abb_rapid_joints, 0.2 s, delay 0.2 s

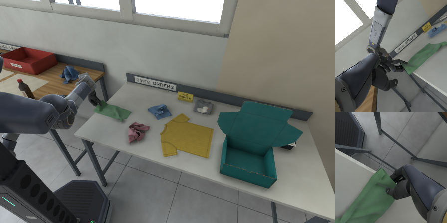R joints -2 86 -123 27 -71 81 139, 585 -155 29, -28 -71 -64, 24 60 -77, 12, tips 15 33 124, 21 61 125, 4 61 125, -12 60 122, -27 61 110. L joints -98 1 74 121 17 -51 -16, 449 -25 132, 45 -35 -82, -65 50 -57, 31, tips 15 -24 124, 21 -70 125, 4 -69 125, -13 -70 122, -28 -72 109. Torso joints 546. Base. Camera -472 -696 923, 75 -1 -66, 2 -100 4
T_ROB_R: MoveAbsJ [-1.8,85.6,-123.2,26.9,-70.6,81.1,139.3], vmax, fine, tool0;
T_ROB_R: g_MoveTo 12.1;
T_ROB_R: Set_thumb [15.1,33.4,124.4];
T_ROB_R: Set_index [21.1,60.5,125.3];
T_ROB_R: Set_middle [4.2,60.5,124.9];
T_ROB_R: Set_ring [-12.5,59.5,122.0];
T_ROB_R: Set_little [-27.5,61.2,109.5];
T_ROB_L: MoveAbsJ [-97.6,1.0,74.1,120.6,17.1,-51.1,-16.4], vmax, fine, tool0;
T_ROB_L: g_MoveTo 30.5;
T_ROB_L: Set_thumb [14.9,-23.9,124.2];
T_ROB_L: Set_index [21.3,-69.5,125.2];
T_ROB_L: Set_middle [3.8,-69.3,125.3];
T_ROB_L: Set_ring [-12.9,-69.6,121.9];
T_ROB_L: Set_little [-27.8,-71.7,109.0];
Set_torso [546.5];
Set_base [0.0,0.0,0.0];

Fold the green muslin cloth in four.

T_ROB_R: MoveAbsJ [-2.2,85.2,-123.2,26.2,-70.6,81.1,139.0], vmax, fine, tool0;
T_ROB_R: g_MoveTo 0.5;
T_ROB_R: Set_thumb [15.2,39.8,124.4];
T_ROB_R: Set_index [21.1,53.6,125.3];
T_ROB_R: Set_middle [4.2,55.5,124.9];
T_ROB_R: Set_ring [-12.5,50.7,122.0];
T_ROB_R: Set_little [-27.8,52.4,109.5];
T_ROB_L: g_MoveTo 30.8;
T_ROB_L: Set_thumb [14.8,-24.0,124.2];
T_ROB_L: Set_middle [3.7,-70.0,125.7];
T_ROB_L: Set_little [-27.7,-71.8,108.9];
Set_base [0.0,0.1,0.0];
